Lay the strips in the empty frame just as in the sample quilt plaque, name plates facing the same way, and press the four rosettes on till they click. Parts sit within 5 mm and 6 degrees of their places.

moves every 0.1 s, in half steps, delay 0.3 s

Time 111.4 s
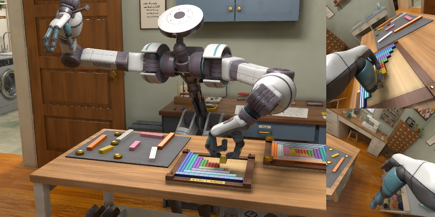C513 R379528711500600500453500412119t521486652i530630654m506630655e367547819 L550614559498600506597503478006t524462633i526425636m509444579e621563645

L499528499
L497528497
L494518497
L490506495t501493497i501506497
Lt500498499i500502499
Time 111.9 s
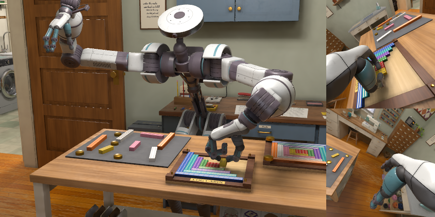C513 R379528711500600500453500412119t521486652i530630654m506630655e367547819 L550618559499600508597503477006t524462633i526425636m509444579e619564645

L499502499t500501500i500499500
L500504500
Lt500501500i500498500
Lt500502500
Lt500504500i499495500
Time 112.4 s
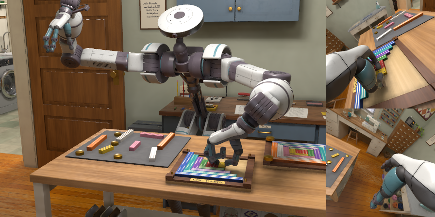C513 R379528711500600500453500412119t521486652i530630654m506630655e367547818 L549621558499600508597503477007t525462633i526425636m509444579e617565644

Lt500504500i499494500
Lt500502500i499494500
L500498500i499496501
L500490500
L499480501m500500501
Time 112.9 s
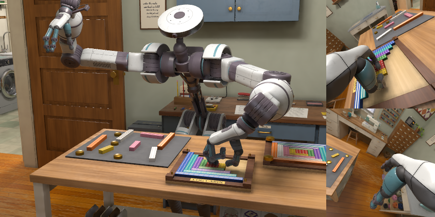C513 R379528711500600500453500412119t521486652i530630654m506630655e367547819 L549621558499600508597503477012t524465633i526421635m509444579e617566644

L491470505t500499500m500501506
L480464511500502500500i500501499m500500507e500480500
L454464524500504500500m500500507e497478497
L431468537499506501500m500500507e497486497
L415478547499508501500i500501500m500501506e492496497
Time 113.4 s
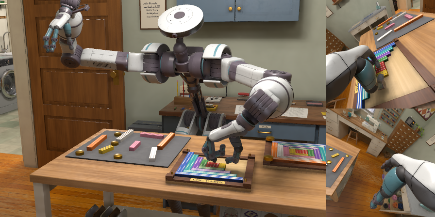C513 R379528711500600500453500412119t521486652i530630654m506630655e367547818 L548617558499600508597503477014t524466633i525418636m509445581e618564644

L411480548499508501500m500501505e487494495
L406488549499508501500m500500503e479496492
L406490549499508501500e476498492
L406490549499510501500e471496492
L408496551499508501500e465502489
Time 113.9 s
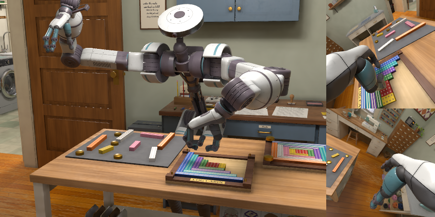C513 R379528711500600500453500412119t521486652i530630654m506630655e367546819 L530610568499600507596503471012t524465633i526419636m509446591e616561644

L405494551500508503500e459500489
L406498549500508503500e458500490
L406500549499508501500e456502492
L406502549499508501500e449502490
L408502551499510501500e448500491
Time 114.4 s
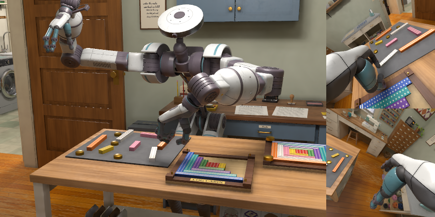C513 R379528711500600500453500412119t521486652i530630654m506630655e367547819 L505608581499600506593503464012t524465633i526419636m509446593e608560641

L406502549497510503500e446498493
L406506549497508503500
L406506549499508501500
L409512549499508501500e436508497
L408512548499508501500e432502498
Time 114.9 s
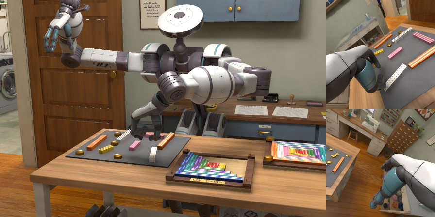C513 R379528711500600501453500412119t521486652i530630654m506630655e367547818 L480608594498600504590503456012t524465633i526419636m509446593e594560638

L409516549499508501500e432504501
L411520548499508501500e432506503
L424526541497506503500
L440532532499506501500
L465530519
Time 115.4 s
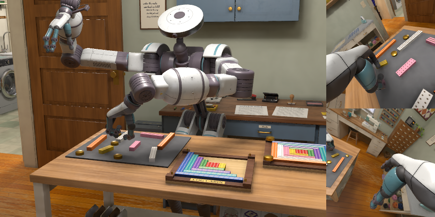C513 R379528711500600500453500412119t521486652i530630654m506630655e367547818 L455611607498600503586503449012t524465633i526419636m509446593e576561638

L484526509
L496514501
hold
hold
hold
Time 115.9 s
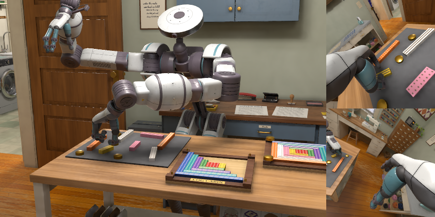C513 R379528711500600500453500412119t521486652i530630654m506630655e367547819 L441618614498600502584503446012t524465633i526419636m509446593e564565639

hold
hold
L503508500
L503518500
L501520501
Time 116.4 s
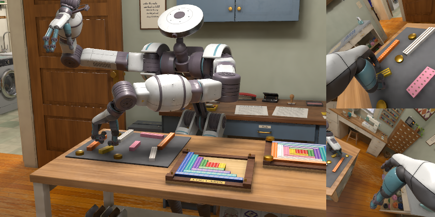C513 R379528711500600500453500412119t521486652i530630654m506630655e367547819 L441619614498600502584503446012t524465633i526419636m509446593e564565639

L500516500t499499500i500502500e504502502
L500510500499500501500t500496500i501505500
L500506500i501505500
Lt500496500i501505500
Li500504500
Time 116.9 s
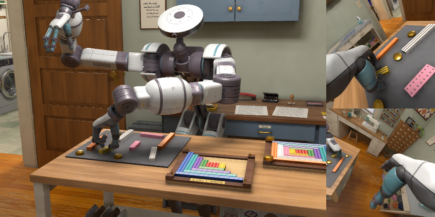C513 R379528711500600500453500412119t521486652i530630654m506630655e367547819 L441623614497600502584503446011t524464633i526420636m509446593e565567639

Lt500500498i500503498
Lt500500498i500503498m500500498
Lt501497498i501505498m500500497
Lt501495499m500500496
Li501505499m500500497
L500498500t501494498i501506498m500500497
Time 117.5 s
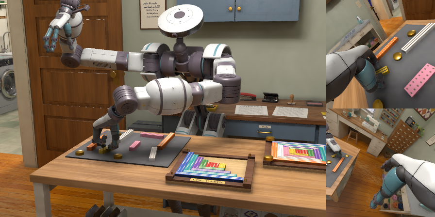C513 R379528711500600500453500412119t521486652i530630654m506630655e367547819 L441623614497600501584503446007t524462633i527425635m509446593e565567639

L500494500t501493498m500500497
L500486500t500492497i501507496m500500497
L501476499500498500500i501508496m500500497
L504468499500496500500t501491497m500500497
L513462496500494500500i502509496m500500497
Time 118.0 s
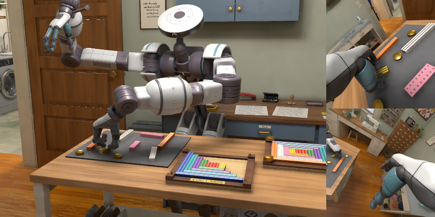C513 R379528711500600500453500412119t521486652i530630654m506630655e367547819 L441623614497600502584503446006t524462633i527426636m509445587e565567639

L533458485503484500500t502490496m500500497e544470494
L553456475503474500500t501490496m500500497
L566462471501466501500t501491496m500499497
L573470470500464500500
L575478468501462499500t501492496i501508496m500499498e592476504
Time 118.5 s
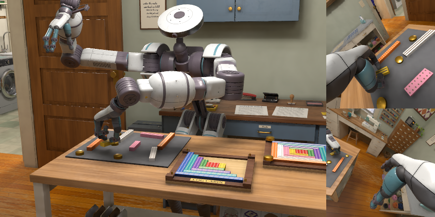C513 R379528711500600500453500412119t521486652i530630654m506630655e367547819 L444614613497600502587503451006t524462634i527426636m509445583e570562638

L572482468503462500500e587474508
L572484468503464500500t501492497e585480511
L573486467501464501500e582480514
L573492467500462500500i501507497
L573488467500462500500
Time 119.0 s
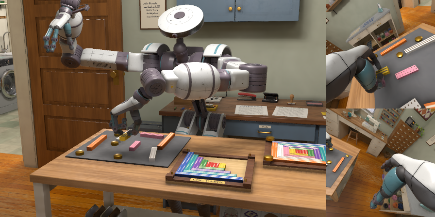C513 R379528711500600500453500412119t521486652i530630654m506630655e367547819 L463607605497600502598504483007t524462634i527426636m509444579e593556638

L573494470501464499500
L572492468501464499500e567482522
L572494468500462500500t501493497e562482522
L572494466501462501500e560486523
L572496468501462501500
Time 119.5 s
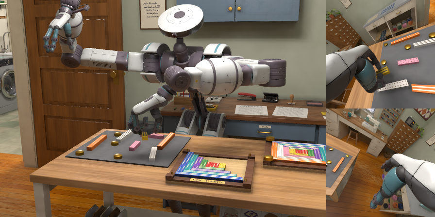C513 R379528711500600500453500412119t521486652i530630654m506630655e367546819 L483604596496600501598504518007t524462634i527426636m509444579e614551643

L572498468500464500500
L573498467500464500500
L573502467501462499500e547494524
L572502468500462500500t501494497i501506497e543492523
L570502470500464500500e540496523
